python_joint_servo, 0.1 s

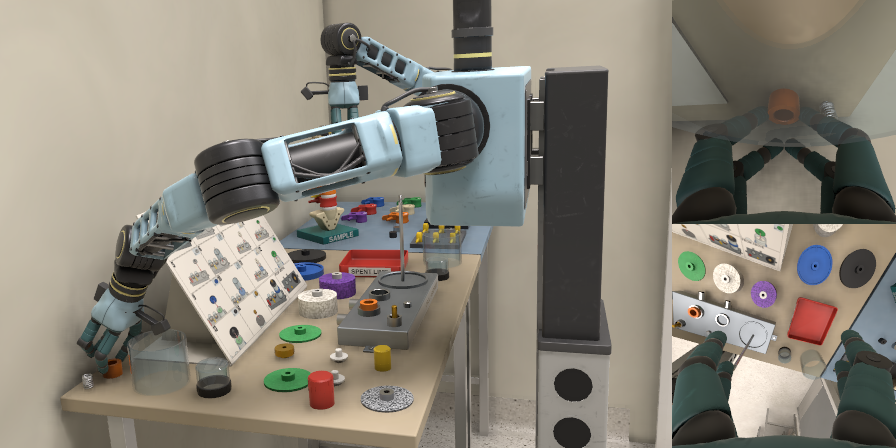R joints 84 75 -55 123 -75 115 -59, 363 -299 322, 1 0 -100, 34 -94 0, 112, tips 19 -66 131, 19 66 131, -19 66 131, -19 -66 131. L joints 83 36 -111 71 -109 42 135, 651 235 35, 47 -3 -88, 6 100 0, 27, tips 19 21 131, 19 -22 131, -19 -8 127, -19 8 127. Torso joints 763. Base. Camera -75 1166 506, 30 -93 -23, -95 -29 -5
right.servo_j([1.471, 1.301, -0.962, 2.144, -1.304, 2.004, -1.022])
right.gripper.move(0.112)
right.move_thumb(0.019, -0.066, 0.131)
right.move_index(0.019, 0.066, 0.131)
right.move_middle(-0.019, 0.066, 0.131)
right.move_ring(-0.019, -0.066, 0.131)
left.servo_j([1.441, 0.629, -1.931, 1.234, -1.909, 0.733, 2.361])
left.gripper.move(0.027)
left.move_thumb(0.019, 0.021, 0.131)
left.move_index(0.019, -0.022, 0.131)
left.move_middle(-0.019, -0.008, 0.127)
left.move_ring(-0.019, 0.008, 0.127)
torso.move(0.763)
base.move(0.000, 0.000, 0.000)

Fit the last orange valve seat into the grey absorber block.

right.servo_j([1.470, 1.302, -0.962, 2.145, -1.305, 2.003, -1.022])
left.servo_j([1.469, 0.637, -1.946, 1.251, -1.893, 0.741, 2.362])
left.gripper.move(0.012)
left.move_thumb(0.019, 0.012, 0.128)
left.move_index(0.019, -0.007, 0.126)
left.move_middle(-0.019, -0.007, 0.126)
